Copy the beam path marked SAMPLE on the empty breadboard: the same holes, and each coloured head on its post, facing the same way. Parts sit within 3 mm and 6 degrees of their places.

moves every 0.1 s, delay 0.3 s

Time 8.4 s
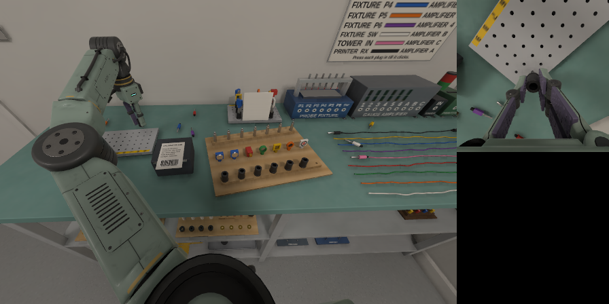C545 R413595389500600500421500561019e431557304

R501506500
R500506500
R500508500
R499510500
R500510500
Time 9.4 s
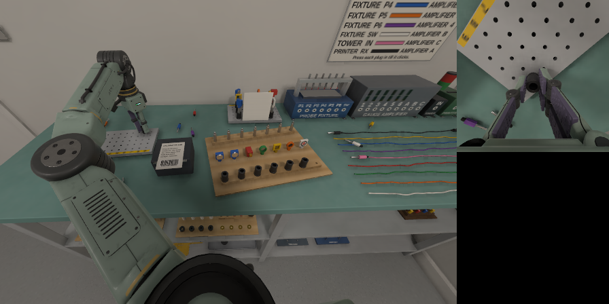C545 R413603389500600501421500561019e428562302

hold
R500500500
hold
hold
R500497500
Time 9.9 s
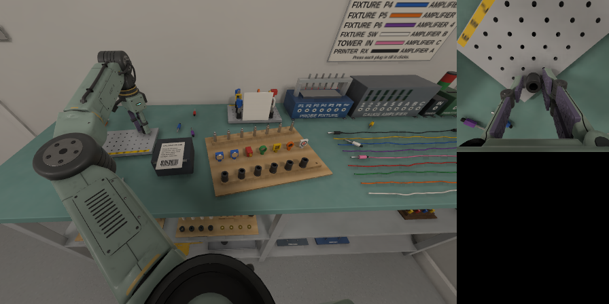C545 R413604389500600500421500561036e429562303

R500491500
R502481500500501500500e505488501
R505469499500502500500e508480501
R517465495500504500500e504480496
R534470489500505500500
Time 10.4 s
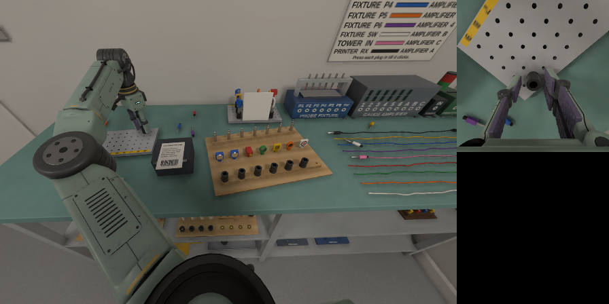C545 R413601389500600500421500561038e429561303

R548481485500507500500
R554490482500507500500
R556497482500507500500e491498488
R557500482499507499500e494498490
R557501482499507499500e498498497
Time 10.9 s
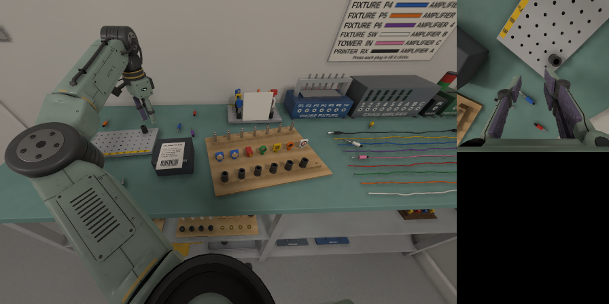C545 R429587385499600500427499568038e429554299

R557501482499507499500e500500500
R557501482499507499500e502500502
R557501482499508499500e504499505
R558501482500508499500e507498509
R559501482500507499500e509498511
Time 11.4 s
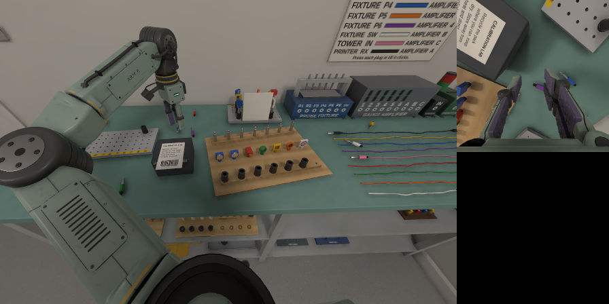C545 R458587375499600500436499577038e426553295

R557501482499507499500e512497513
R558501482499507499500e515496516
R558501482499507499500e517495517
R556501482500507499500e519495518
R556501482500508499500e522495520
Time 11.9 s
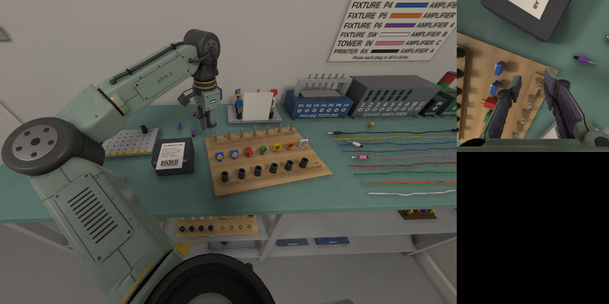C545 R487588366499600500447499585038e430551299

R557501482500508499500e525495521
R558501482500507499500e529494522
R557501482500507500500e532494522
R555501483499507500500e534494522
R557501482499507499500e537494521
